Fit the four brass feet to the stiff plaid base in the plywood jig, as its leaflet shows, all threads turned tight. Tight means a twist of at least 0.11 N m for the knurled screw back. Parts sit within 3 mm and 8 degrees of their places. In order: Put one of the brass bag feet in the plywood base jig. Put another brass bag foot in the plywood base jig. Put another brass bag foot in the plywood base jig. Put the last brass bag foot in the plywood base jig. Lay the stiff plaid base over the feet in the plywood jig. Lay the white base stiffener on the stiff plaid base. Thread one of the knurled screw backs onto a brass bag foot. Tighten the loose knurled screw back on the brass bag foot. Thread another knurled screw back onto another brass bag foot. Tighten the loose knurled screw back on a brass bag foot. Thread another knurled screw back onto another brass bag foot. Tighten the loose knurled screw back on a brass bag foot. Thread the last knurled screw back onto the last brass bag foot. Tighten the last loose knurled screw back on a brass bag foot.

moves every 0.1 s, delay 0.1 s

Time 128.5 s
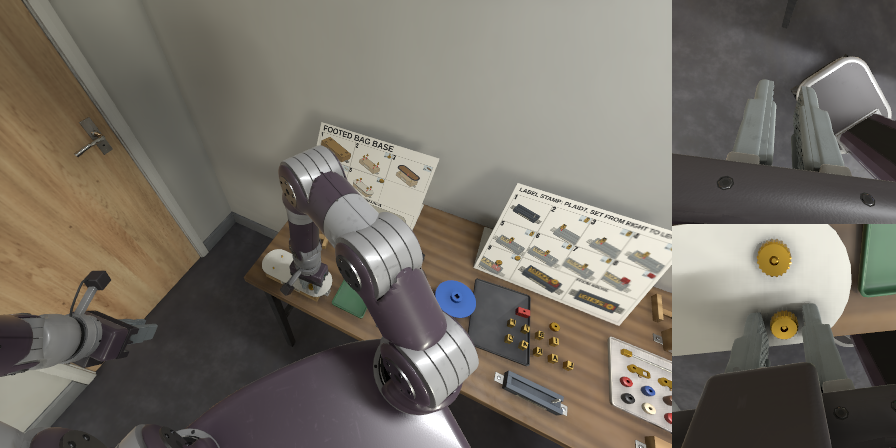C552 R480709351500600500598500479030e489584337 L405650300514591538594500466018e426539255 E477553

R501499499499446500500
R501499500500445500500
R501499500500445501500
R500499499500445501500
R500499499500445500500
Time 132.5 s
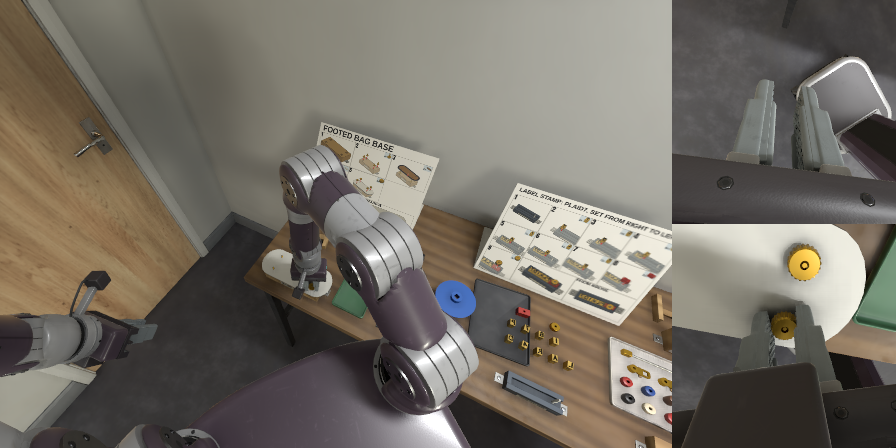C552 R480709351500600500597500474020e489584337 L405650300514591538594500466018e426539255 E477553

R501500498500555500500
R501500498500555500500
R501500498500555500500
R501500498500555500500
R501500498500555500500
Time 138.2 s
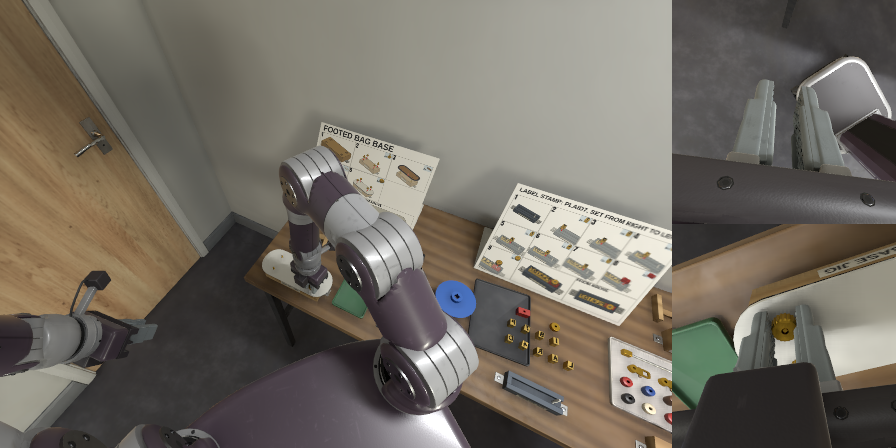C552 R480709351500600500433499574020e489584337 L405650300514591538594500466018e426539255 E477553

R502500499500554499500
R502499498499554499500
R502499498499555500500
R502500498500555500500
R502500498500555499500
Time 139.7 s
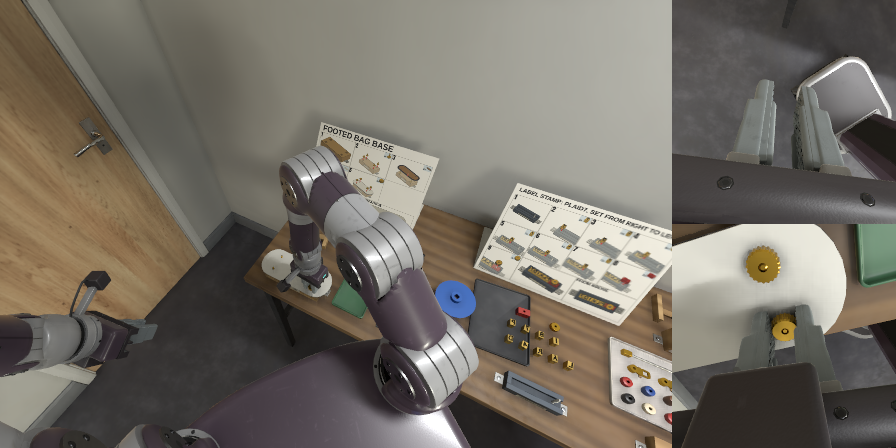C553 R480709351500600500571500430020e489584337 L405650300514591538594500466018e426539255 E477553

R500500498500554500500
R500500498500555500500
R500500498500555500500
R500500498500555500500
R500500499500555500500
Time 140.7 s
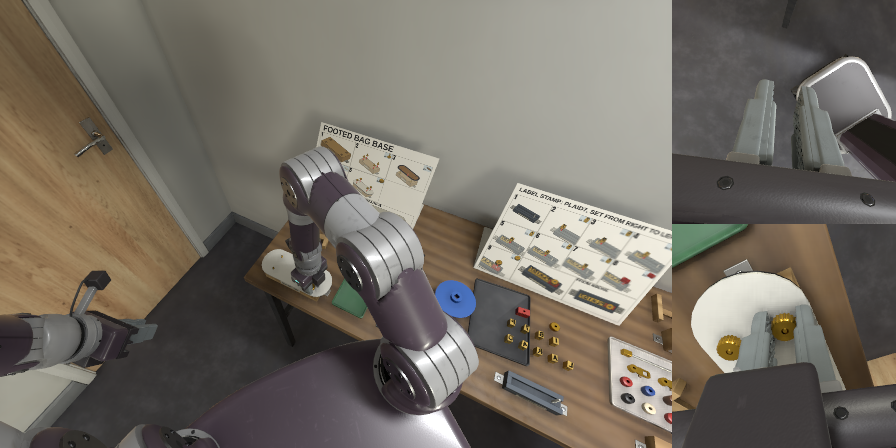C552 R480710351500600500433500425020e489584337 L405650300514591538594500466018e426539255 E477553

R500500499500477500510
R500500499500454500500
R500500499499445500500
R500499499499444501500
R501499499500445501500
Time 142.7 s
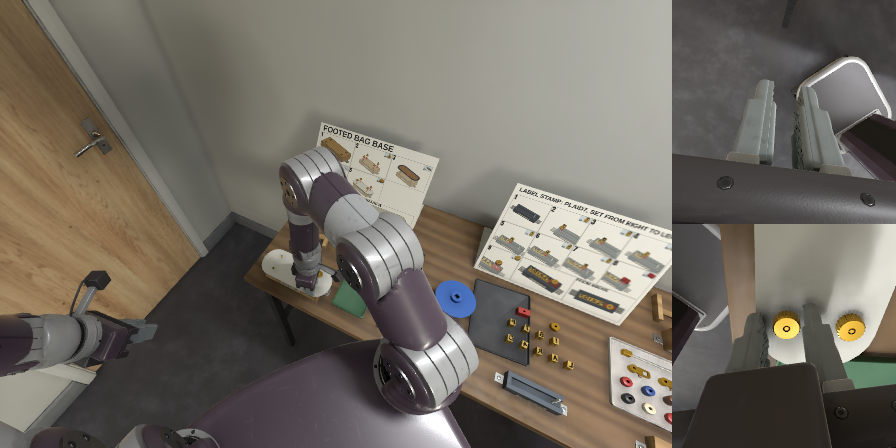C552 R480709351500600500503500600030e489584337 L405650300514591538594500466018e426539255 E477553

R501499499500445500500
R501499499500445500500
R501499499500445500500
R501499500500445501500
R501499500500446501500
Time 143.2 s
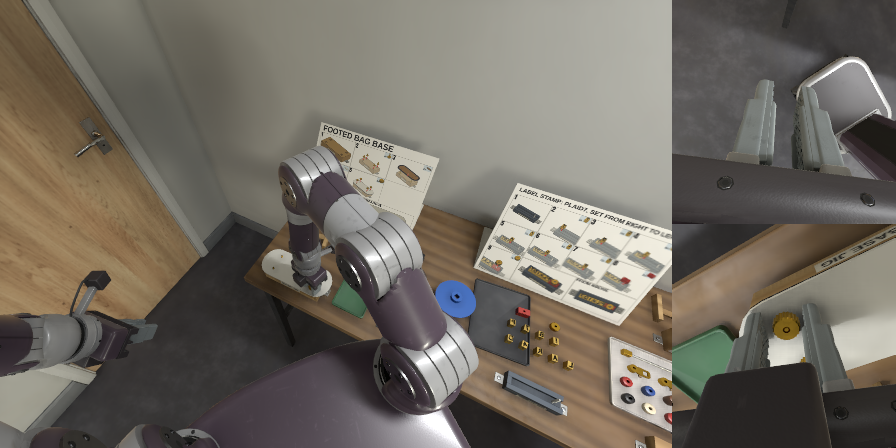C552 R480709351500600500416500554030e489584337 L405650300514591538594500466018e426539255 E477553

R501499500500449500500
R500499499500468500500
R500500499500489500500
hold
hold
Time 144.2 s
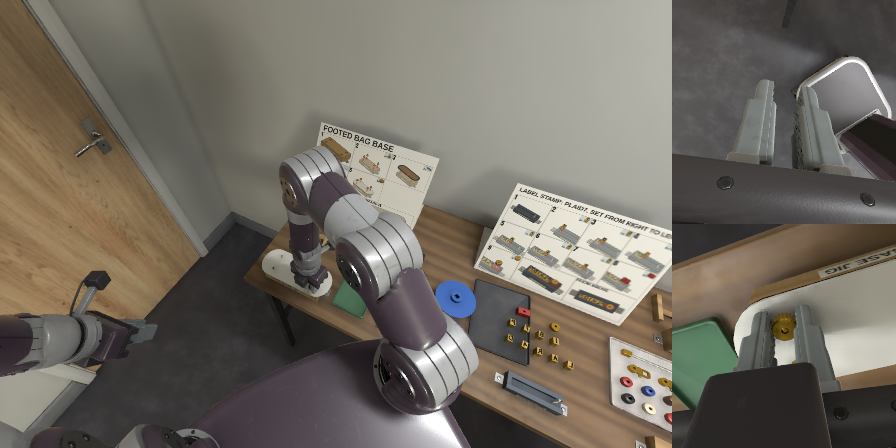C552 R480709351500600500432500573020e489584337 L405650300514591538594500466018e426539255 E477553

R501499499500555499500
R501499499500555499500
R501499498500555500500
R502499498500555500500
R502499498499555500500
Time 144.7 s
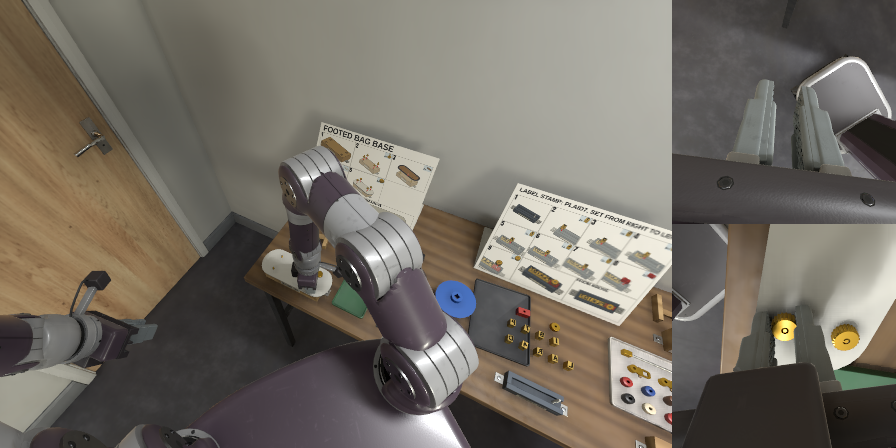C553 R480709351500600501528500596020e489584337 L405650300514591538594500466018e426539255 E477553

R501499498499555499500
R501499498500553499500
R501499498500546500500
R501499497500539500500
R501499497499536500500
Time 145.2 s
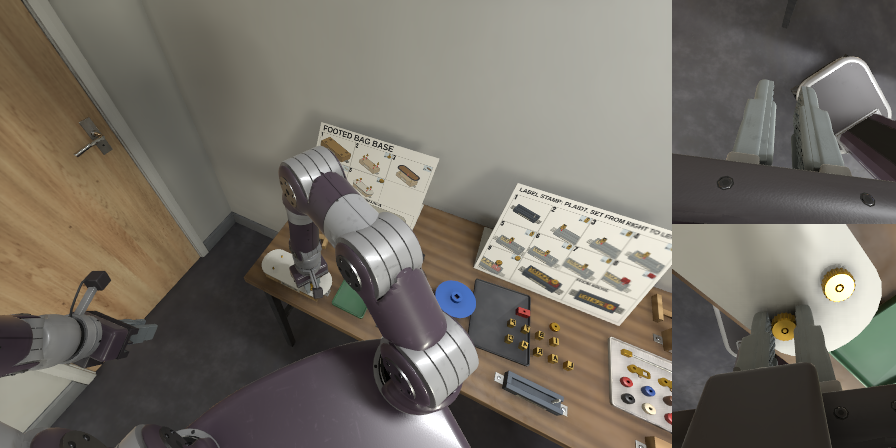C553 R480709351500600501593500537020e489584337 L405650300514591538594500466018e426539255 E477553

R501499497499535500500
R501499497499535500500
R501499497500533500500
R500499497500525500500
R500499497499517500500
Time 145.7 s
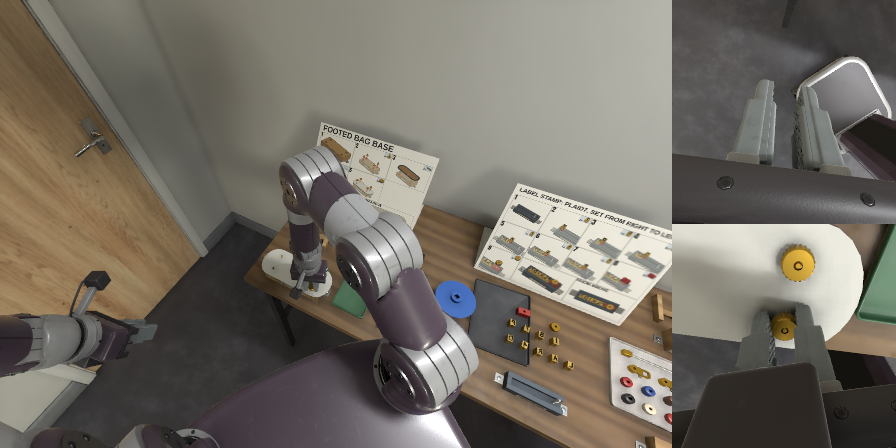C553 R480710351500600501598500479020e489584337 L405650300514591538594500466018e426539255 E477553

R500499498499513500500
R500499499500512500500
R500499499500512500500
R500499499500513500500
R501499499500521500500
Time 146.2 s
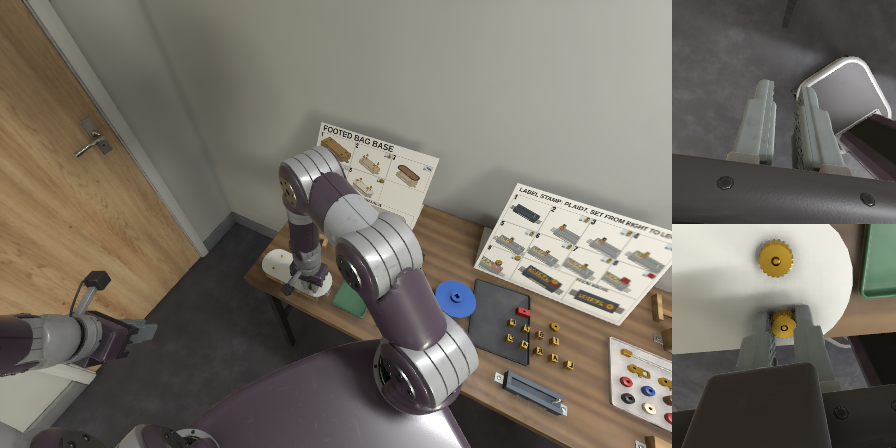C552 R480710351500600500590500457019e489584337 L405650300514591538594500466018e426539255 E477553

R501499499500499500500
hold
hold
hold
hold
R501499500500499500511
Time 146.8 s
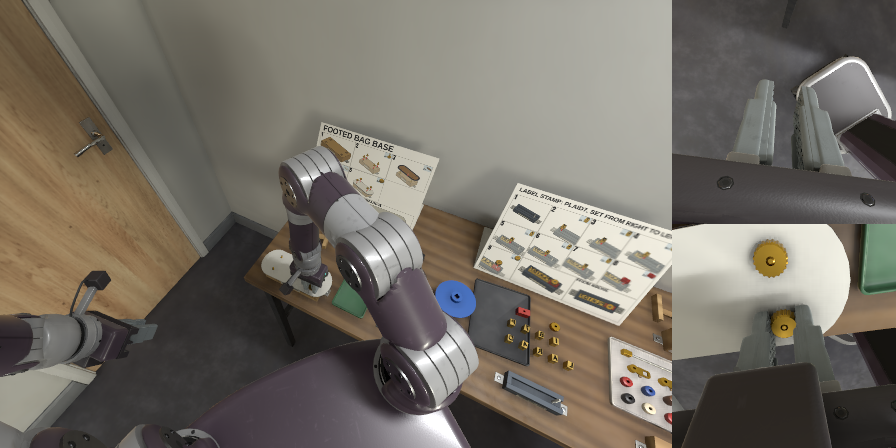C552 R480710350500600500590500457019e489584337 L405650300514591538594500466018e426539255 E477553

hold
hold
hold
hold
hold
hold
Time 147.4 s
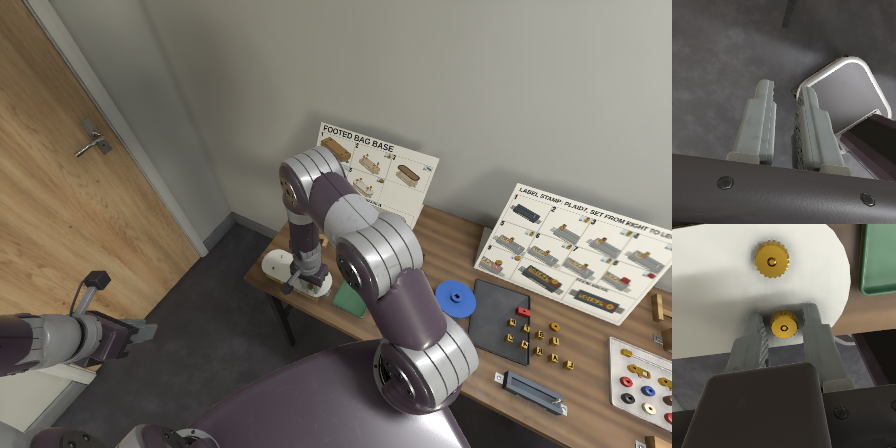C552 R480709351500600500591500458030e489584337 L405650300514591538594500466018e426539255 E477553

R504491500500496500500
R510482501500490500500
R526483504500477500500
R543490507500464500500
R552496509500457501500
R555499510500455500500
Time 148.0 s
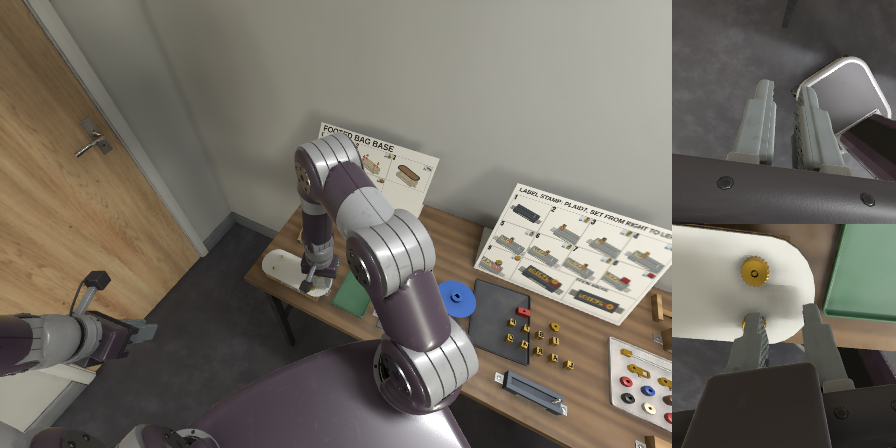C552 R493703353500600500600500498030e502578341 L405650300514591538594500466018e426539255 E477553

R555500509500455500500e544499514
R554500509499455500500e545500511
R551504510499456500500e544505508
R546511509500458500500e540513507 Le502500499
R530517506500467500500e526517506 Le500499500
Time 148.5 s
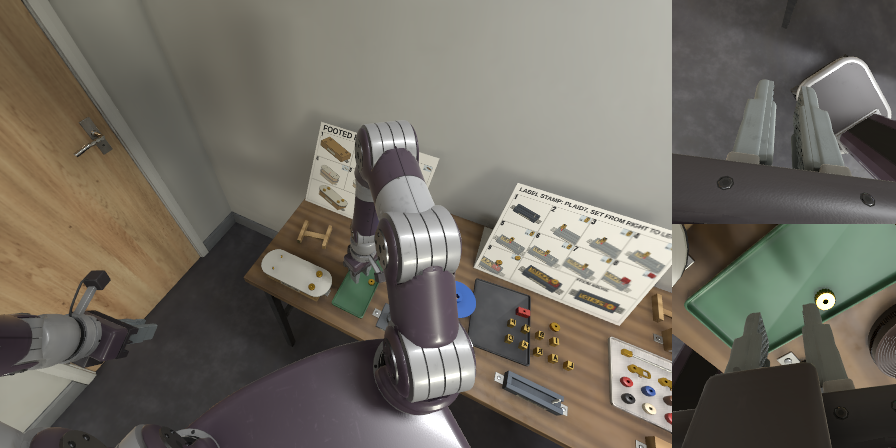C552 R521704358500600500569500572030e524579347 L405650300514591538594500466018e426538255 E477553

R512518504500477500500e511519505
R502511503500488500500e503513501 Le500499500
R500503501e501505500
R500499500e501500499
Re500500499
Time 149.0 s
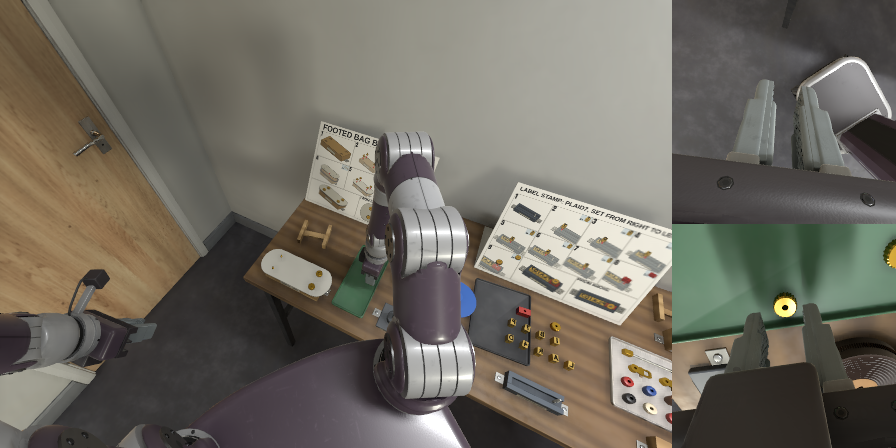C552 R527711359500600499545500589030e527585349 L405650300514591538594500466018e426538255 E477553

hold
hold
R500506500
R499512499
R500515499
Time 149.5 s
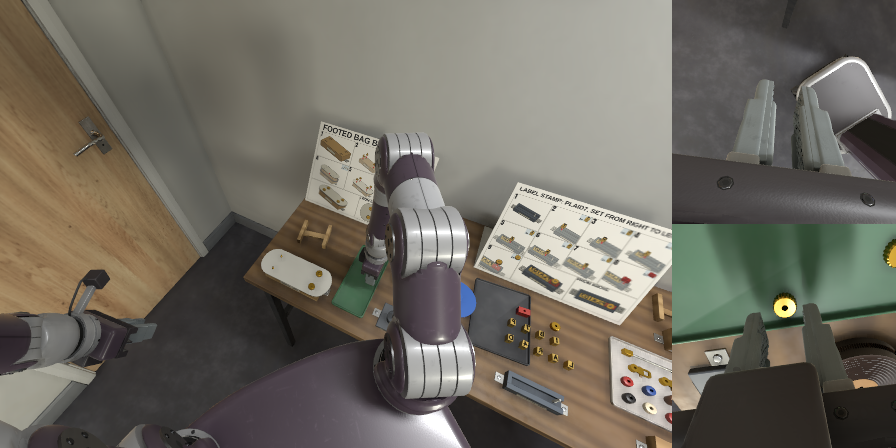C552 R527713359500600499545500589030e526587350 L405649300514591538594500466018e426538255 E477553

R500515499e501516500 Le500499500
R500511499e501512498 Le500499500
R500506499e501507498 Le500499500
Re501503500
hold
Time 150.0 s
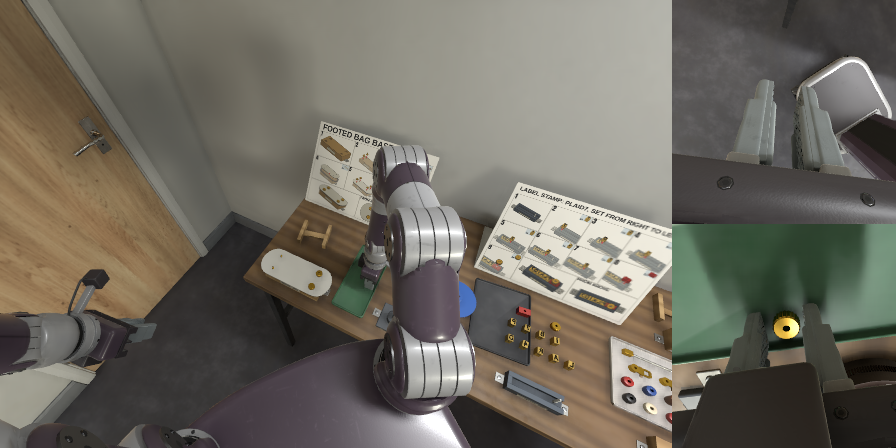C552 R527719359500600499545500589030e526592350 L405649300514591538594500466018e426538255 E477553

hold
hold
R500499499500500500484
hold
hold
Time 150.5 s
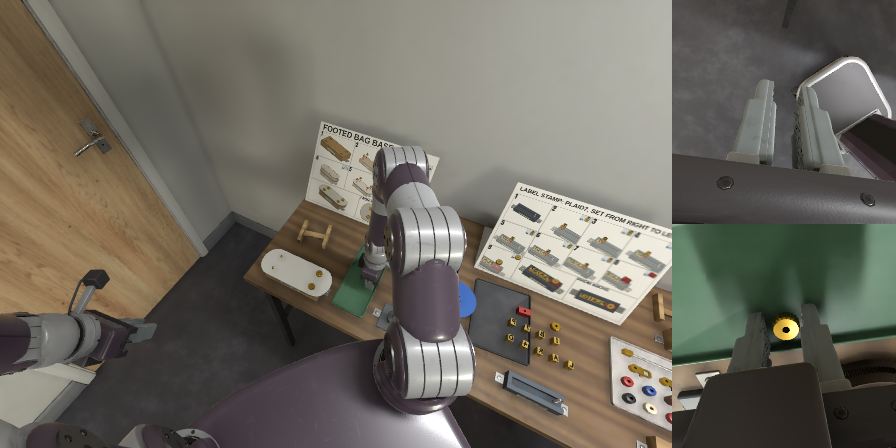C552 R527719359500600500546500589019e526592350 L405649300514591538594500466018e425538255 E477553

hold
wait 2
R500492499500498500500
R500480499500495500500
R495468500500486500500
R484461502500473500500
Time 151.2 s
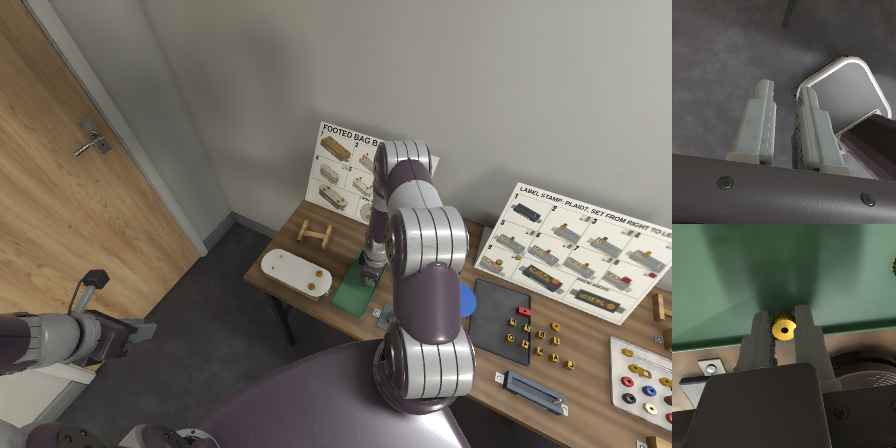C553 R526711359500600500536500593019e525585348 L405649300514592538594500466018e425538255 E477553

R470468506500464500500
R456484509499461500500
R448495510499461500500
R445499511500462501500
R445500511500462501500
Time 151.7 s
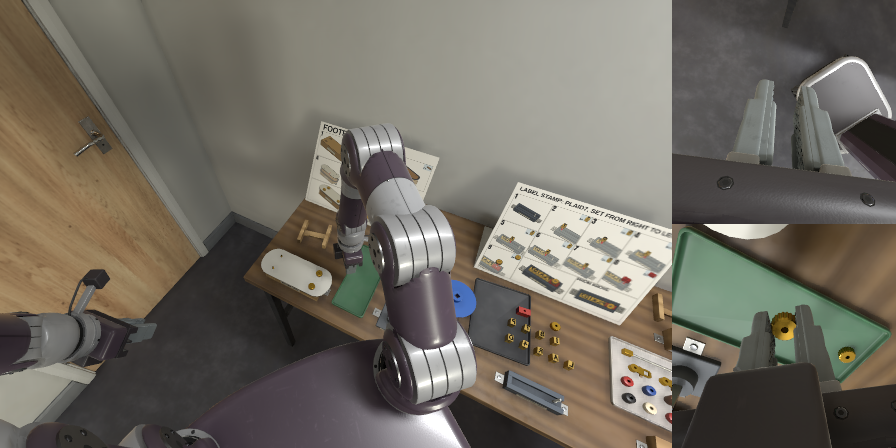C552 R503702365501600500468501595019e508579344 L405649300514592538594500466018e426538255 E477553

R445500510500462501500
R445499510500462501500
R445499510500461501500
R445499511500461502500
R446500511500462502500
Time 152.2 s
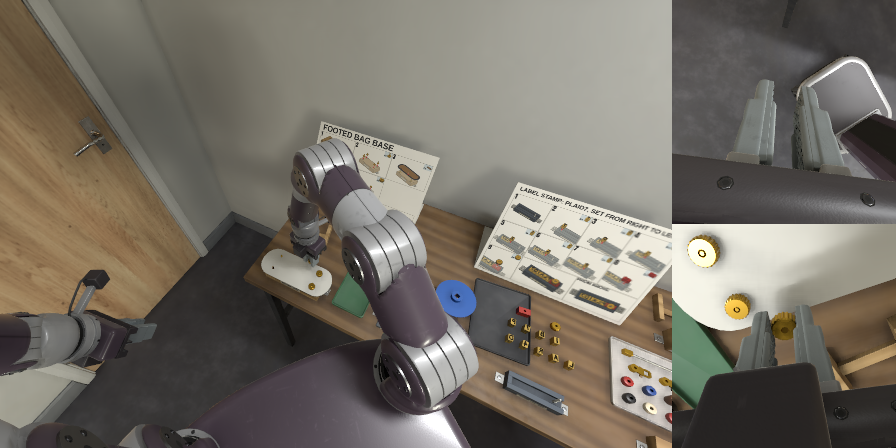C552 R474702371502600500413501550019e491585340 L405649300514591538594500466018e426538255 E477553

R451501510500466501500
R459501508500471501500
R471502506500479501500
R485504503501487501500
R496505501501494501500
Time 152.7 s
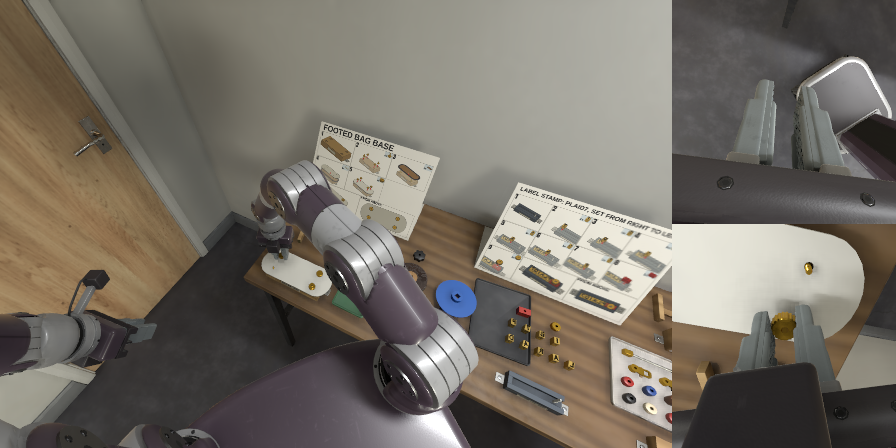C552 R455704375501600500400501506019e482594338 L405649300514591538594500466018e426538255 E477553

R500502500500498501500
R501500499
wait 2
R501499500
R501500501
R501501502
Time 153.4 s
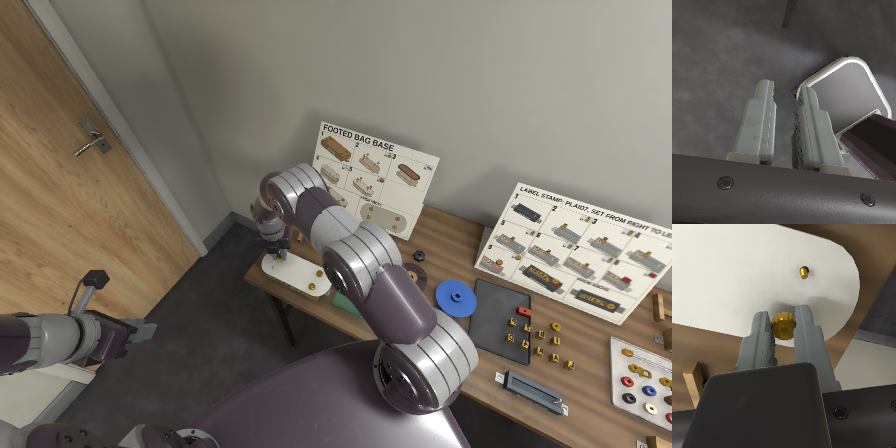C552 R455705375500600500400500504019e482595338 L405649300514591538594500466018e426538255 E477553

R501501503
R501501504501497500500
R501502504500492500500
R501502503500487500500
R501503502500484501500
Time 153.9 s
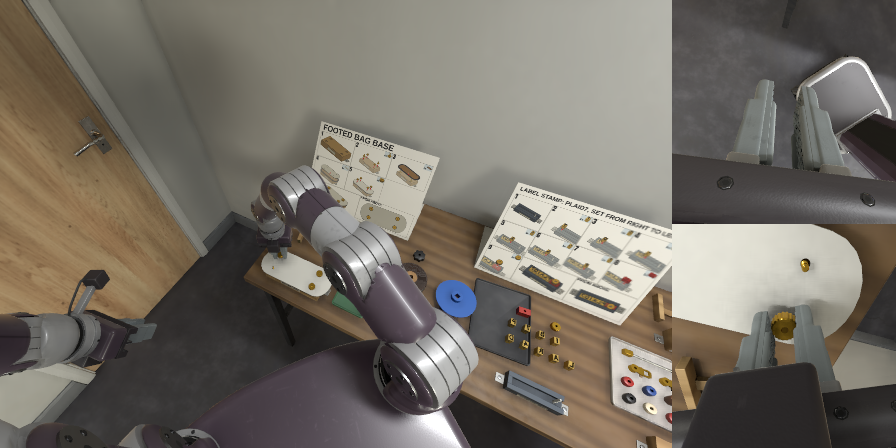C552 R455706377501600500400501496019e482597339 L405649300514591538594500466018e426538255 E477553

R501503500500483501500
R501504499500484500500
R501503499500486500500
R501502499500490500500
R501501499500495501500
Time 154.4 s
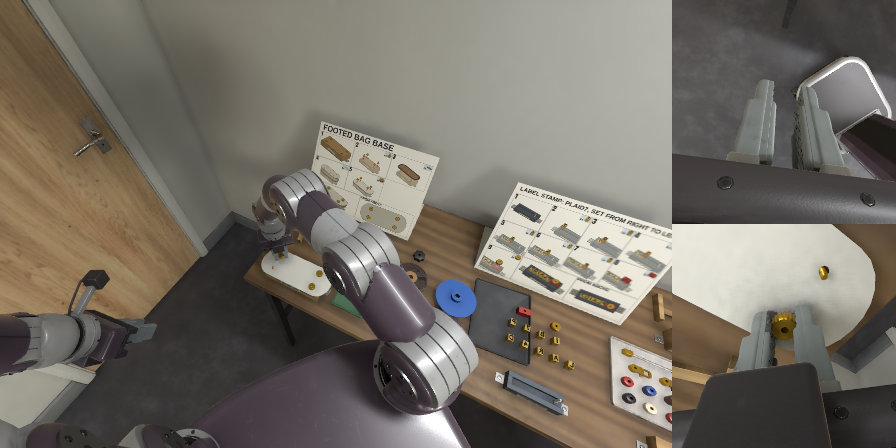C552 R455708377500600500405500468019e482599340 L405649300514591538594500466018e426538255 E477553

R501501499500498500500
R500501499500499500500
hold
hold
R500501499500523501500
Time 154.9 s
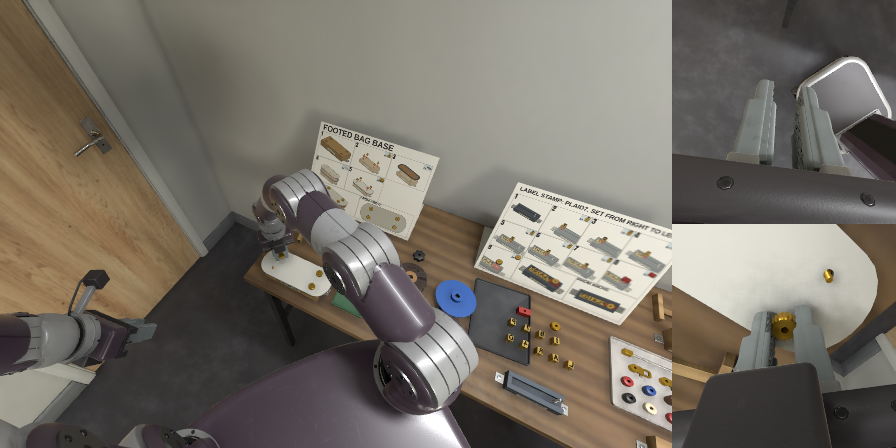C552 R454708378500600501407501464019e482599340 L405649300514591538594500466018e426538255 E477553

R500501499500546500500
R501501499500555500500
R501501499500556500500
R501501499500556500500
R501501499500555500500
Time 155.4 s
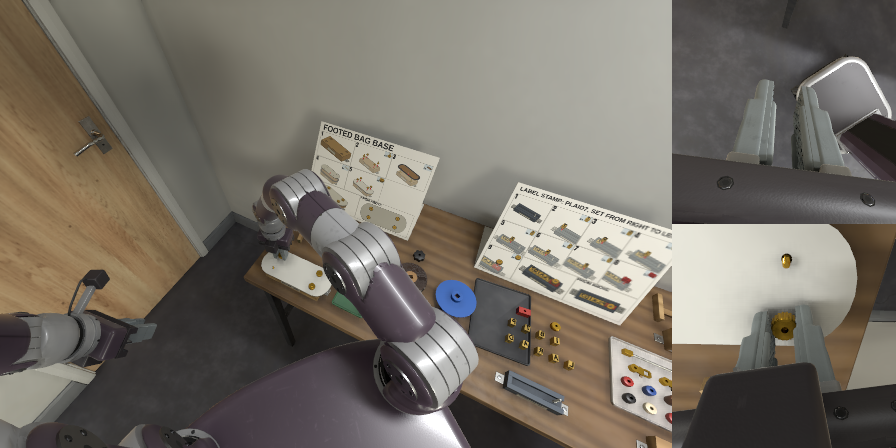C552 R454708378500600500411500546019e482599340 L405649300514591538594500466018e426538255 E477553

R501501498500556500500
R501501498500556500500
R501501498500556500500
R501501498499556500500
R501501498499555500500
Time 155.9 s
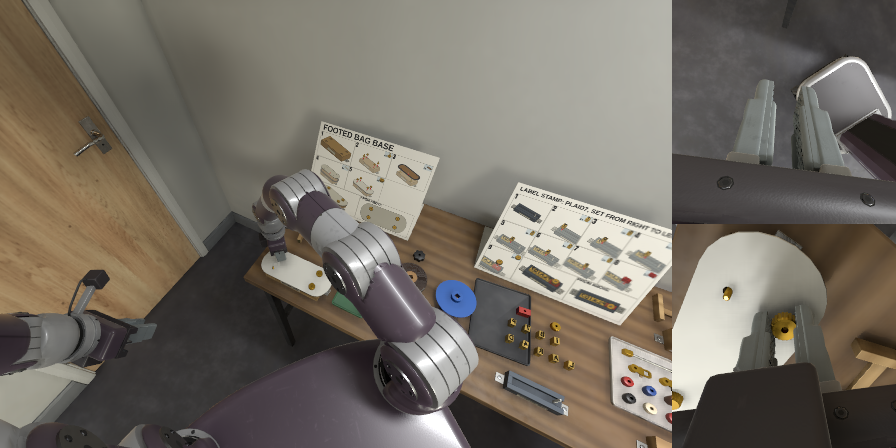C552 R454708378500600501493499600019e482599340 L405649300514591538594500466018e426538255 E477553

R501501498499555500500
R501501498500556500500
R501501498500556500500
R501501498499556500500
R501501498499556500500
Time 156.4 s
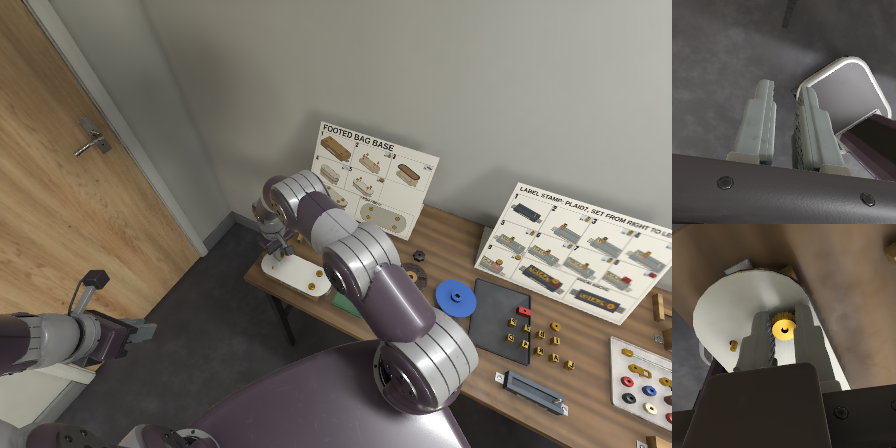C552 R454708378500600500582500558019e482600340 L405649300514591538594500466018e426538255 E477553

R501501498500556500500
R501501498500555500500
R501501498500555501500
R500501498500556501500
R500501498500556500500
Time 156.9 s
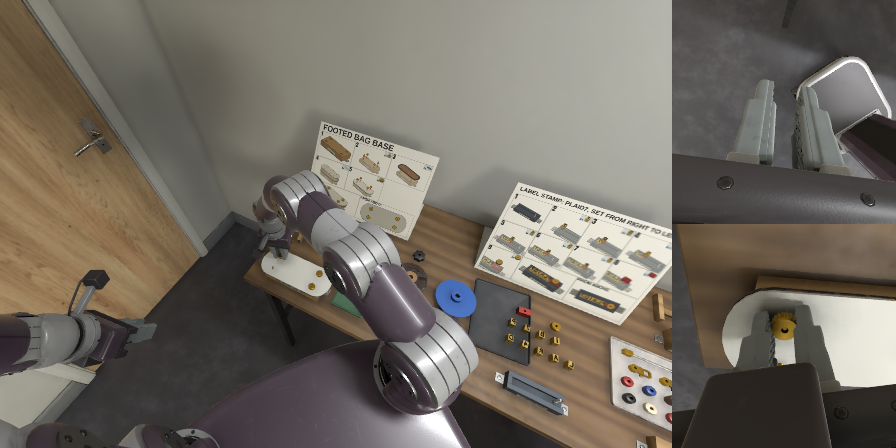C552 R455708378500600500592500460019e483600340 L405649300514591538594500466018e426538255 E477553

R500501498500556500500
R500501498500556501500
R500501498500556501500
R500501498500556500500
R500501498500555500500
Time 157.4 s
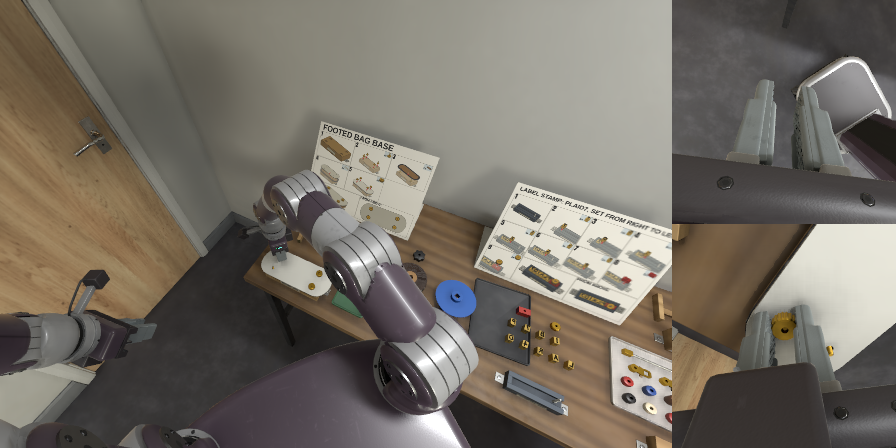C552 R454708378500600500512501401019e483600340 L405649300514591538594500466018e426538255 E477553

R500501498500555500500
R501501498500552500500
R501501499500533500500
R501501499500513500500
hold
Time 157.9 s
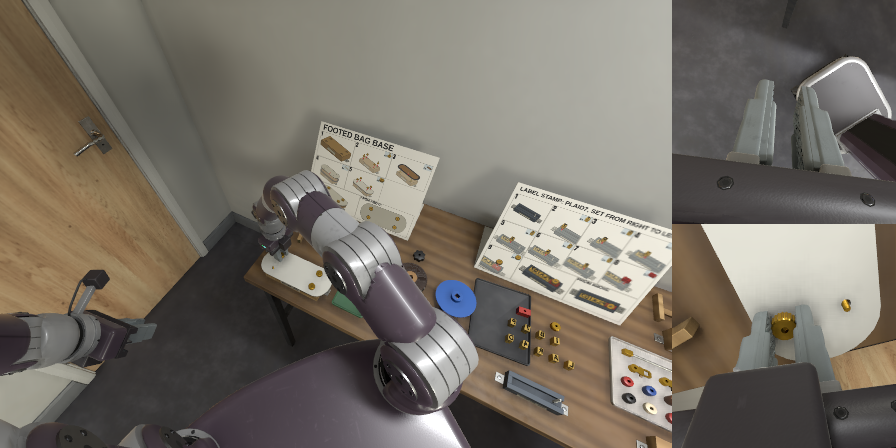C552 R455708378500600501438501422019e483600340 L405649300514591538594500466018e426538255 E477553

hold
R501499500
hold
hold
hold
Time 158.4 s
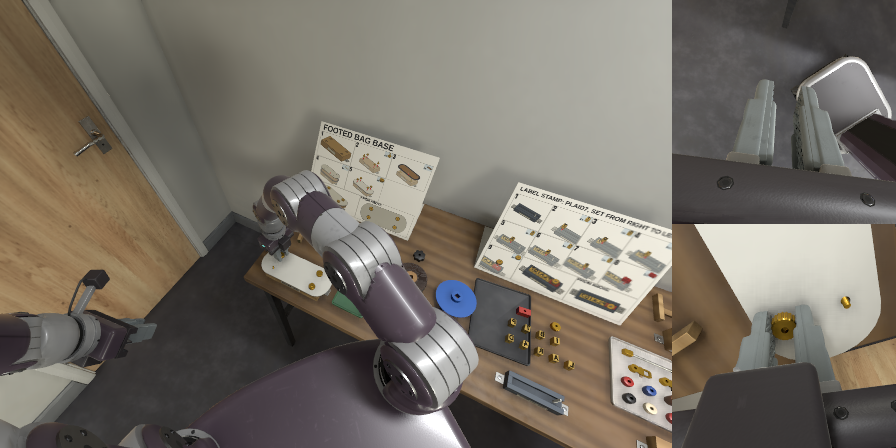C552 R455708378500600500437500422019e483600339 L405649300514591538594500466018e426538255 E477553

R500500499500477501510
R500501498500454501500
R501501498500446500500
R501499499500446500500
R501499500499445500500
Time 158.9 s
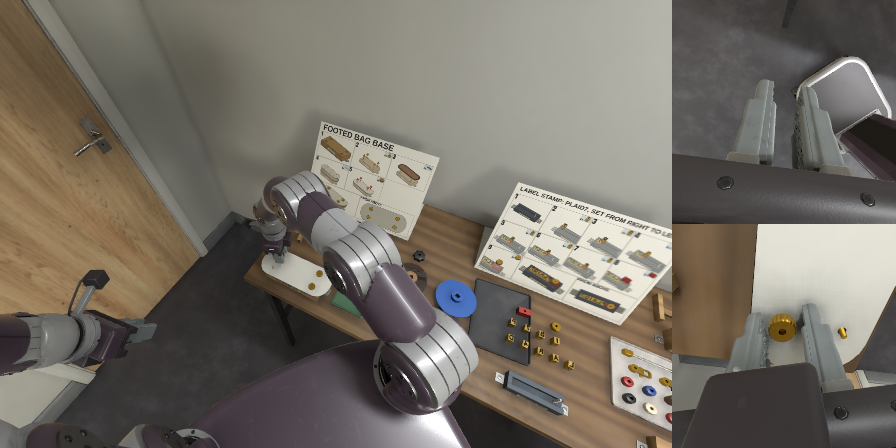C552 R455709377500600500506500400029e483600339 L405649300514591538594500466018e426538255 E477553

R501499499499445500500
R501499499500445501500
R501499499500446501500
R501499499500446500500
R501499499500445500500
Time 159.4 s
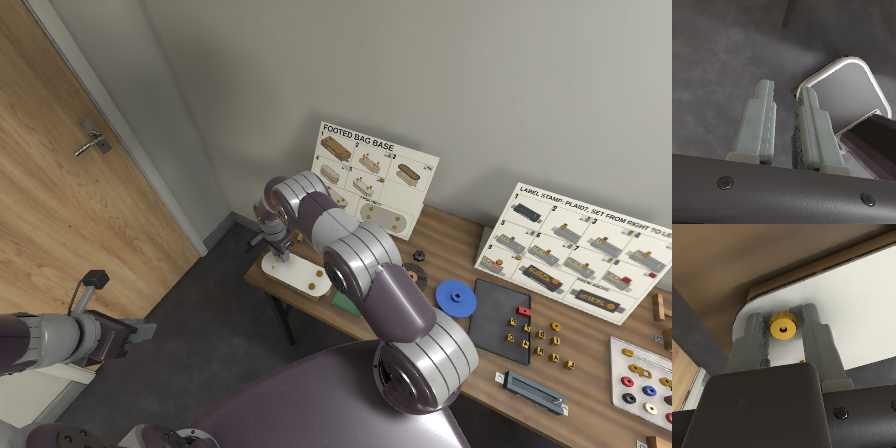C552 R455708377500600500589500454029e483600339 L405649300514591538594500466018e426538255 E477553

R501499500500445500500
R501499500499446500500
R501499499499445500500
R501499499500445500500
R501498499500445500500
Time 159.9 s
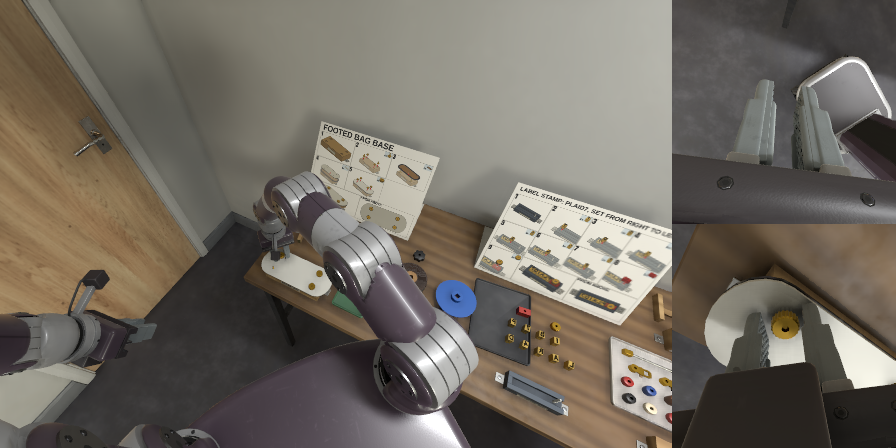C552 R455708377500600499585500552029e483600339 L405649300514591538594500466018e426538255 E477553

R501498500500446500500
R501499500500446501500
R501499499500445500500
R501499499500445500500
R501499499500446500500
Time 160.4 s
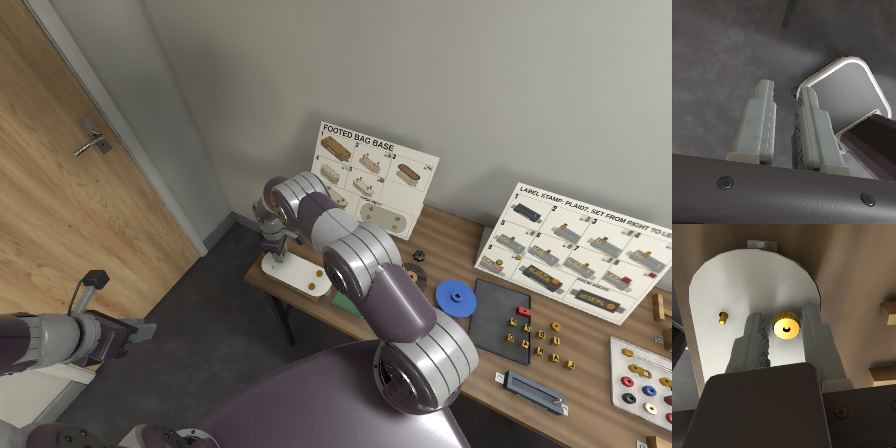C552 R455708377501600500499500600029e483600339 L405649300514591538594500466018e426538255 E477553

R501499500500446500500
R501499500500445500500
R501499499500445500500
R501499499500445500500
R501499500500446501500
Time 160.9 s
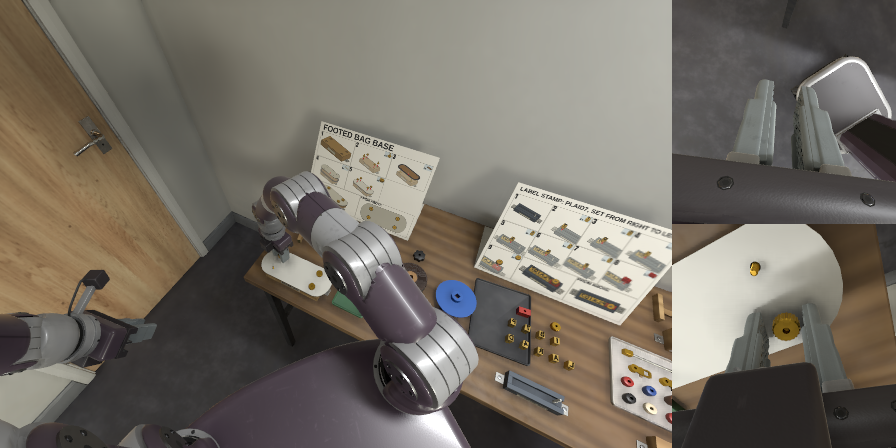C552 R455708377501600500414500551029e483600339 L405649300514591538594500466018e426538255 E477553

R501499500499446501500
R501499499500445500500
R501499499500449500500
R501499499500468500500
hold
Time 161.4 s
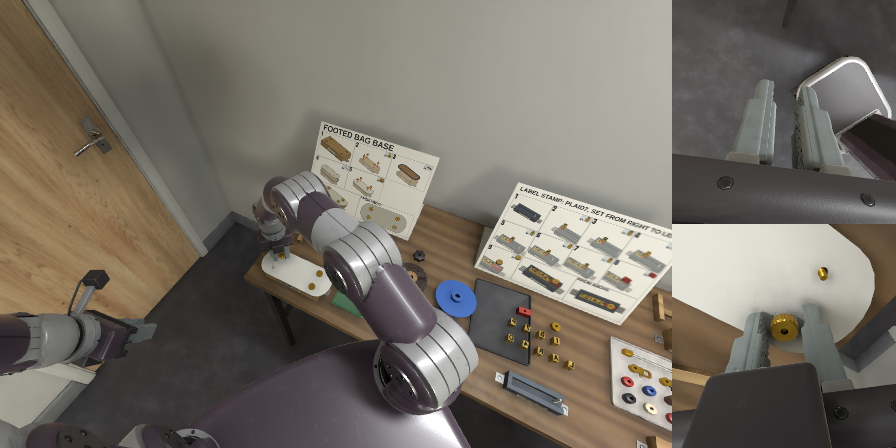C552 R455708377500600500406501465029e483600339 L405649300514591538594500466018e426538255 E477553

hold
hold
R501499500500523500485
R500499500500546500500
R500499500501554500500
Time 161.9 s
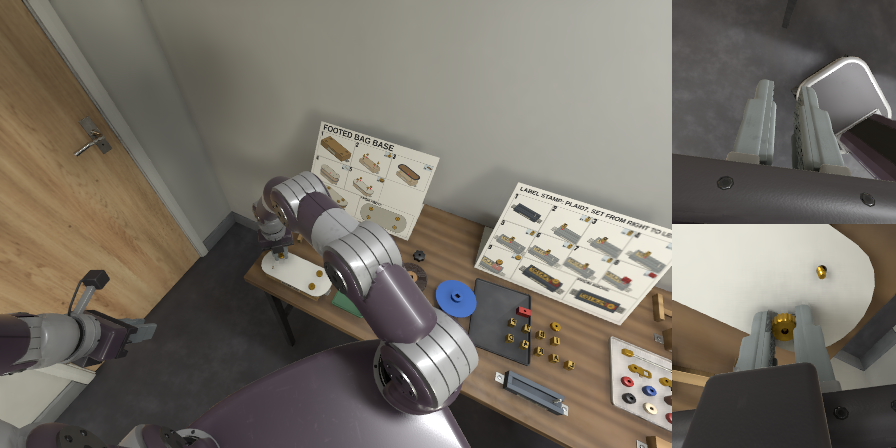C552 R455708377501600500400501497019e483600339 L405649300514591538594500466018e426538255 E477553

R500499500501554500500
R500499500500555500500
R500499500500555500500
R501499500501555500500
R501499500501555500500
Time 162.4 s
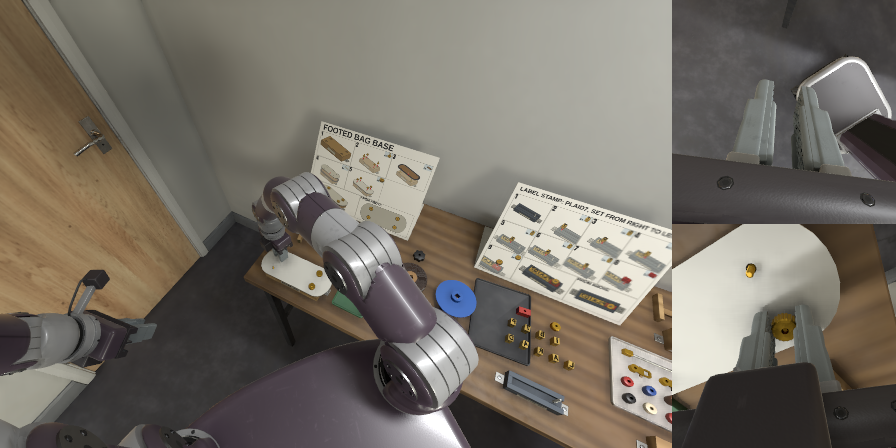C552 R454708378501600500446500584019e483600339 L405649300514591538594500466018e426538255 E477553

R501499500500554500500
R501499500500554500500
R501499499500555500500
R501499499500555500500
R502499499500555500500
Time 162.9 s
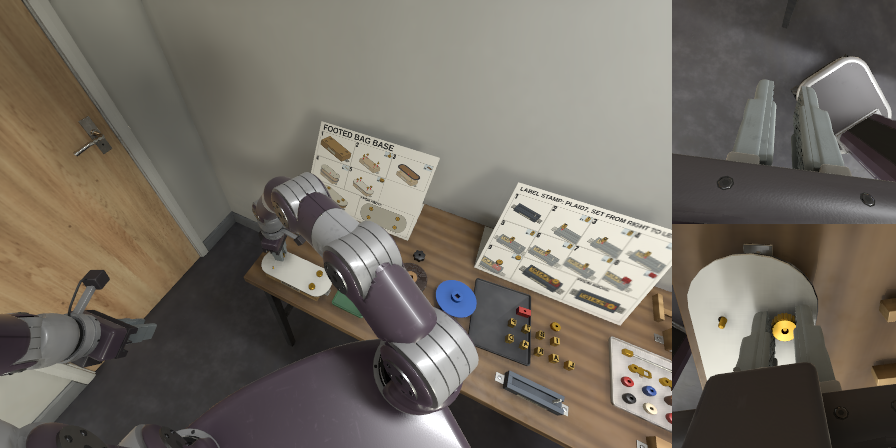C553 R454708378500600500544500590019e483601339 L405649300514591538594500466018e426538255 E477553

R502499499500555500500
R502499498500554500500
R501499498500554500500
R501499498500555500500
R501499498499555500500
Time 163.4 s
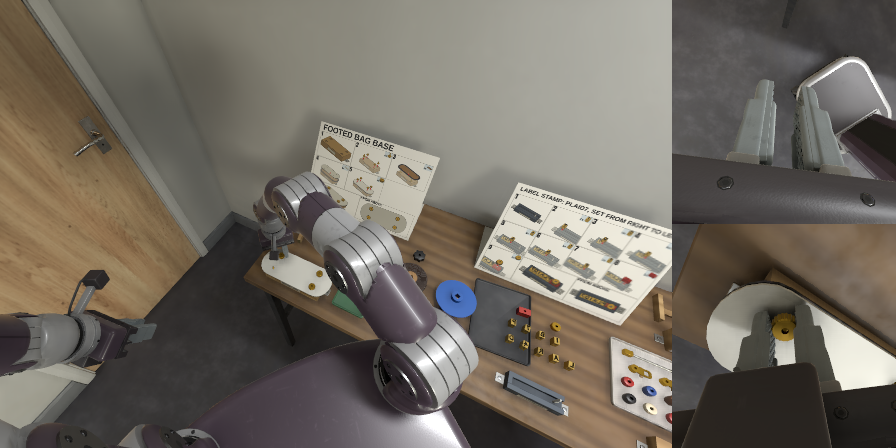C553 R455708378500600500600500509019e483600339 L405649300514591538594500466018e426538254 E477553

R501499498499555500500
R501499498500555500500
R500499498500554500500
R500499498500554500500
R500500498500555500500
